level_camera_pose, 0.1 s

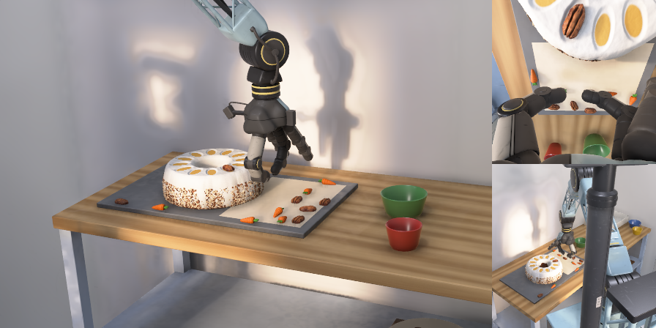R 17 588 1670, -1 100 0, 51 0 86, 25, tips 0 -25 158, 30 125 157, 0 23 160, -30 125 157. Base. Camera 669, -2 32 95, 100 6 0
R504647668499600500551500586025t500500500i500500500m500500500r500500500 B500500500

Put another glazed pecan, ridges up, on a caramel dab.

R512650664500600500535500594026
